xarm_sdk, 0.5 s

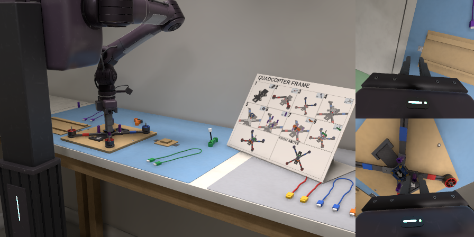R 288 -4 53, 1 0 -100, -62 -79 -1, 19. L 336 456 132, 29 25 -92, 4 -97 -25, 22. Base. Camera -895 -925 494, 86 44 -26, 46 -89 -1
right.set_servo_cartesian([288.1, -4.0, 53.1, -179.7, -0.1, -38.2])
right.set_gripper_position(150)
left.set_servo_cartesian([336.2, 456.4, 131.9, -164.8, -16.9, -2.0])
left.set_gripper_position(173)
base.move(0.0, 0.0, 0.0)

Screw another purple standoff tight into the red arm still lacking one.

right.set_servo_cartesian([288.5, -4.5, 53.3, -179.9, 0.1, 28.5])
left.set_servo_cartesian([336.2, 456.5, 131.8, -164.9, -16.9, -2.0])
base.move(0.1, 0.0, 0.0)
